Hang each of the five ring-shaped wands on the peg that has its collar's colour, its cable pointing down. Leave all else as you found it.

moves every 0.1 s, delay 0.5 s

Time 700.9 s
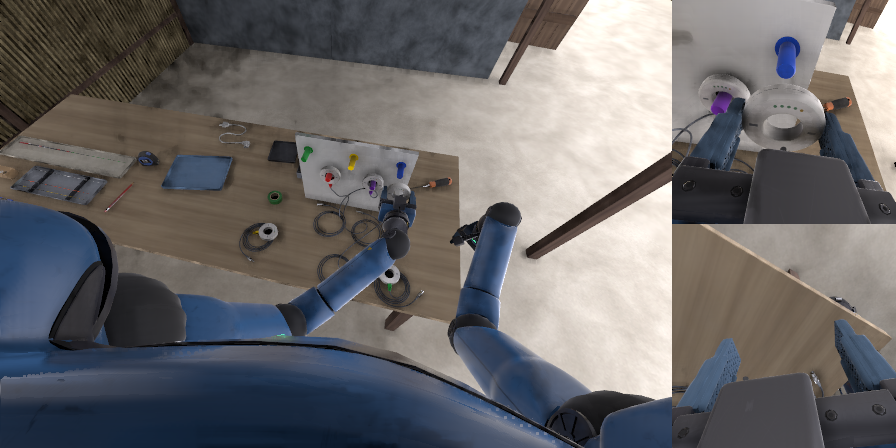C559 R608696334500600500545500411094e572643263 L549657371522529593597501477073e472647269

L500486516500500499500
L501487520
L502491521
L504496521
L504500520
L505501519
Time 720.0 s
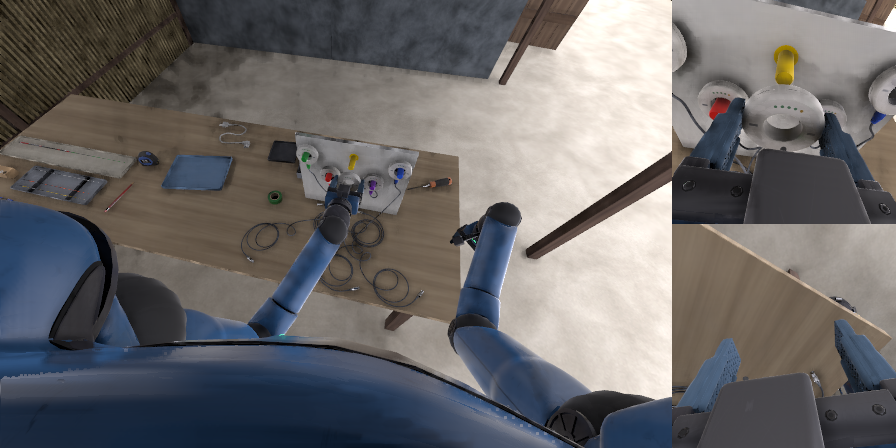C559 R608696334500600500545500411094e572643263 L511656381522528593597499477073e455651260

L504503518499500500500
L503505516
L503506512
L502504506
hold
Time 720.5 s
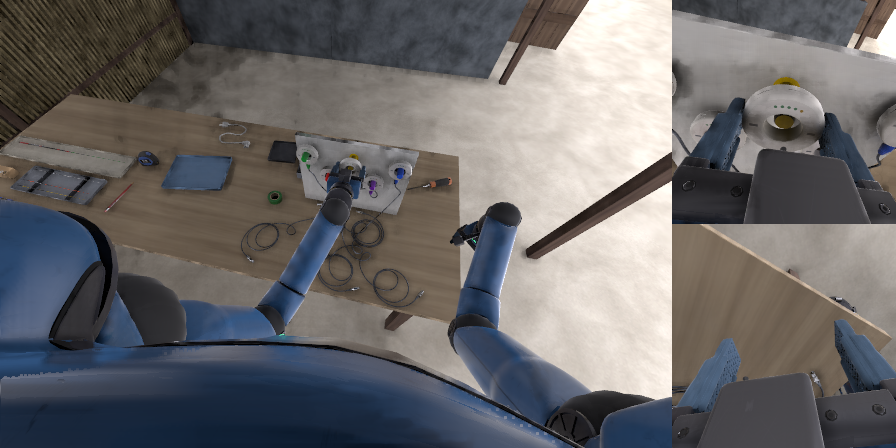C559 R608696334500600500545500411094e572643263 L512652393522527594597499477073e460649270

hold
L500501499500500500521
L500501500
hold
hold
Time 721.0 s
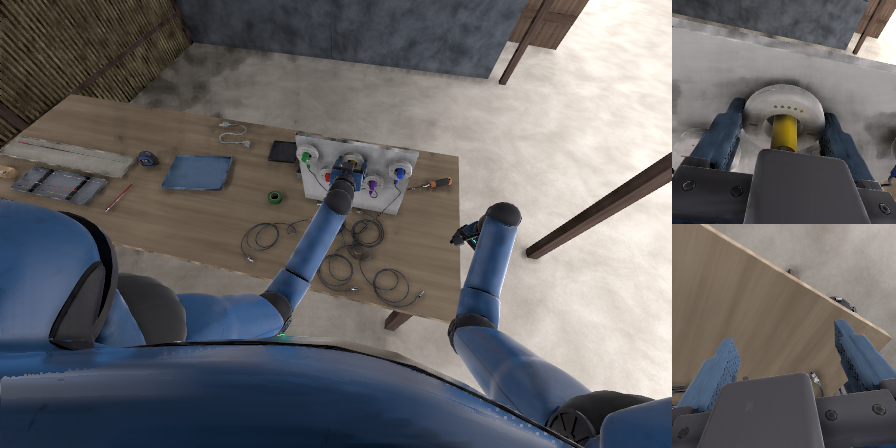C559 R608696334500600500545500411094e572643263 L514655400522528593597499477073e463647276

hold
L500499500
hold
hold
hold
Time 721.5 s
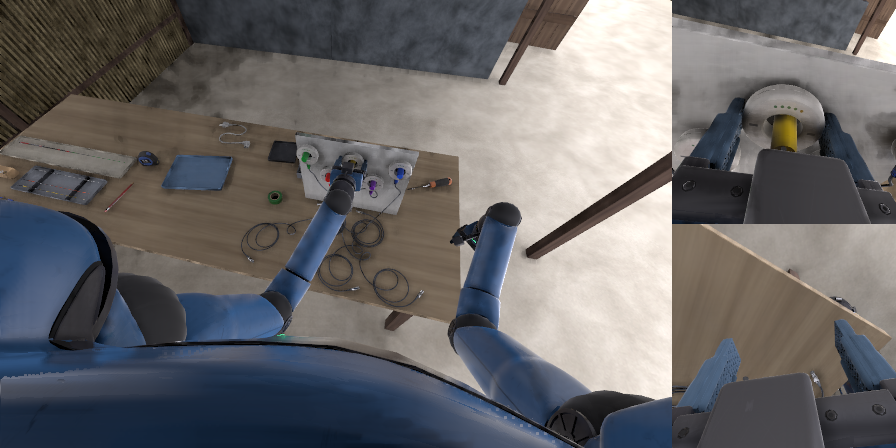C559 R608696335500600500545500411094e572643263 L514655401522528593597499477077e463647276

hold
L497499489
L494498477
L491497462
L489495451
L488494447
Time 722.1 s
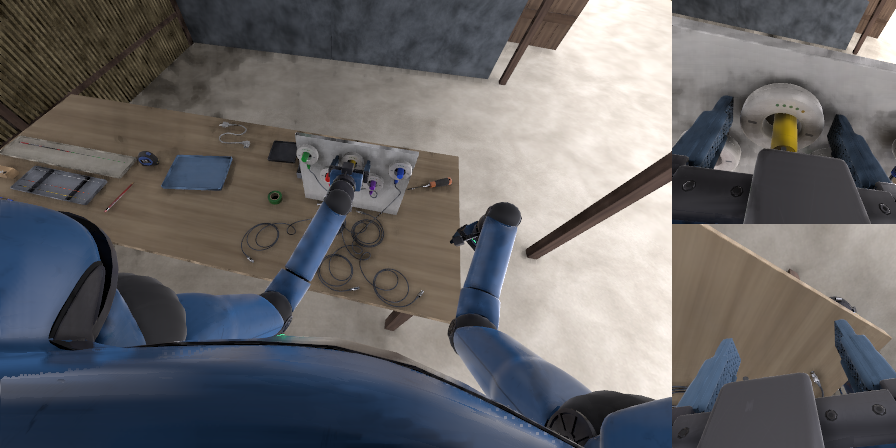C559 R608696334500600500545500411094e572643263 L514655401522528593597499477094e463647276

L487495449
L490497460
L494498473
L497499487
hold
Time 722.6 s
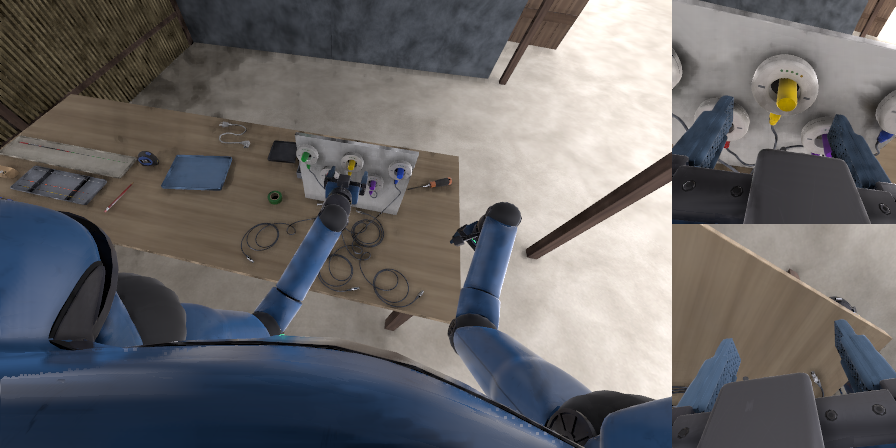C559 R608696334500600500545500411094e572643263 L511654385522528593597499477094e456651263

hold
hold
hold
hold
hold
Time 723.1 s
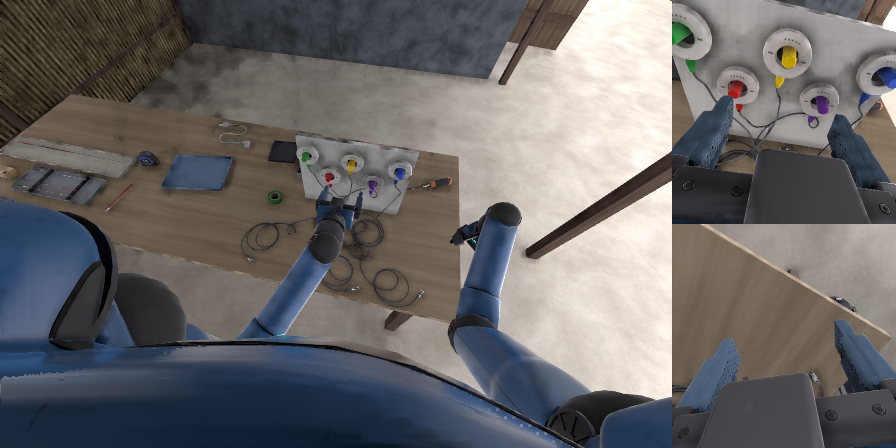C559 R608696335500600500545500411094e572643263 L506652366522528593597499477094e446651248

hold
hold
hold
hold
hold
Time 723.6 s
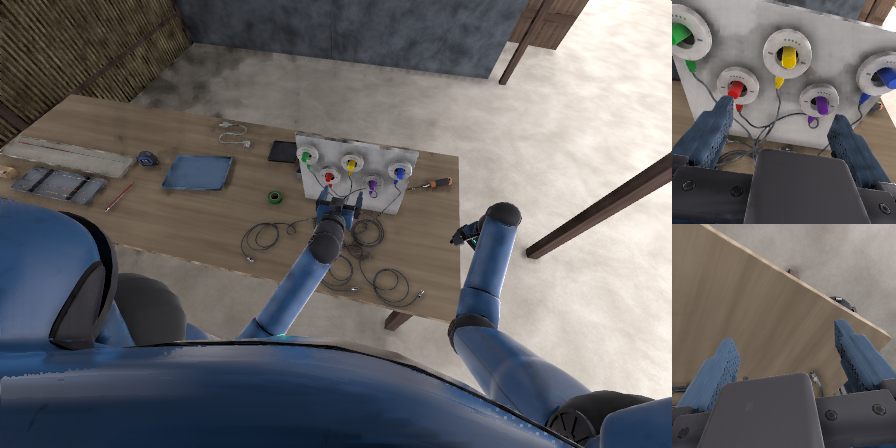C559 R608696334500600500545500411094e572643263 L506652366522528593597499477094e446651248

hold
hold
hold
hold
hold
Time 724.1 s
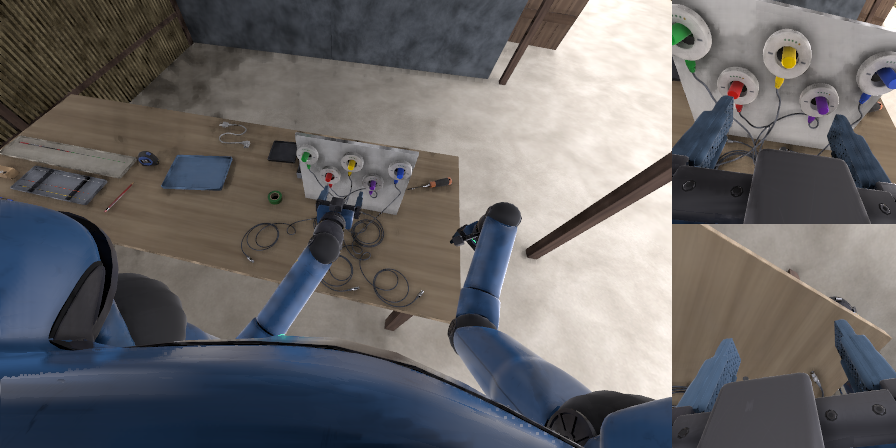C559 R608696334500600500545500411094e572643263 L506652366522528593597499477094e446651248

hold
hold
hold
hold
hold
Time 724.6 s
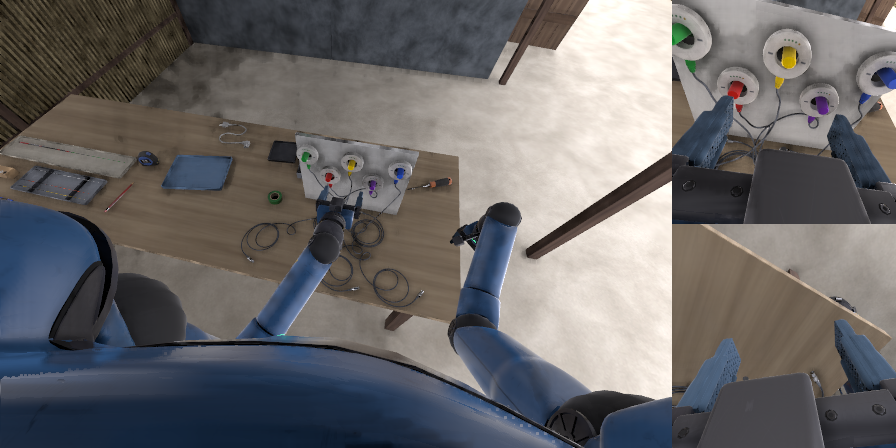C559 R608696334500600500545500411094e572643263 L506652366522528593597499477094e446651248

done
